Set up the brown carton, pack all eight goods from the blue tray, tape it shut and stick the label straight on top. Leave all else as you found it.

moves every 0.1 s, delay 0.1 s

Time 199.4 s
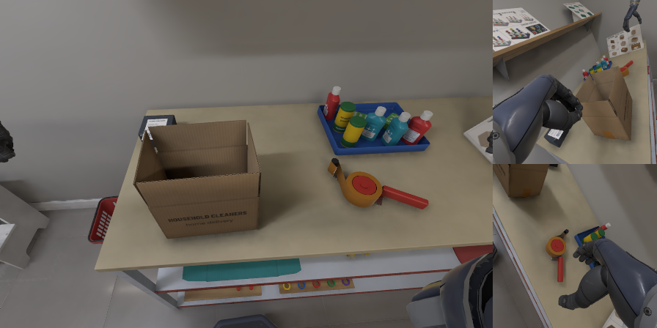C550 R623575317508599490442513581079t515500624i521593625m504593625r488594621l473593608e625571248 L403565312548586515434547441000t515459623i521449625m505451625r487449622l472447609e375579231 E493550

B487472542
B485466552
B483461560
B481457566
B480453571
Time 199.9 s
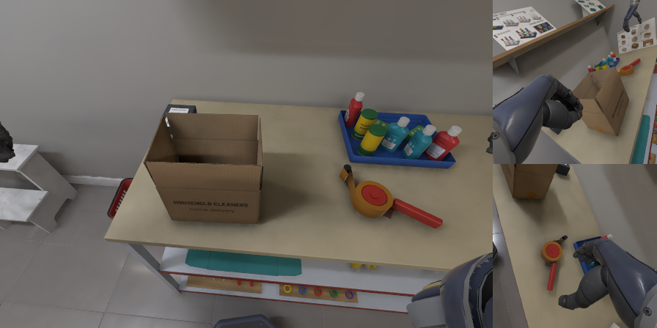C550 R624575317507599490442512581079t515500624i521593625m504593625r488594621l473593608e624571248 L404565312548586515434547441000t515459624i521449626m505451625r487449622l472447609e374580232 E493550

B480450575
B479449578
B479449578
B479450576
B480452573
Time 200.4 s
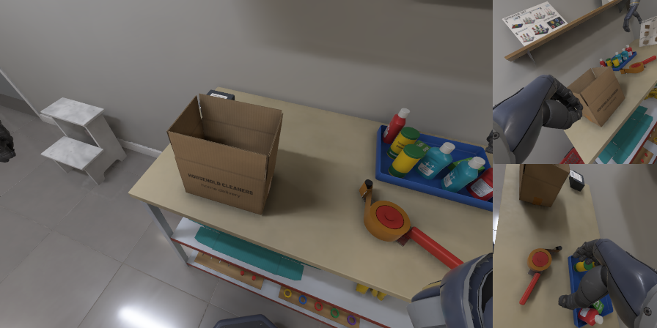C550 R623575318507599490442512581079t515500624i521593625m504593625r488594621l473593608e624571248 L403565312548586515434547441000t515459624i521449626m505451625r487449622l472447609e374580233 E493550

B481455568
B483459562
B485464555
B487470547
B489477536
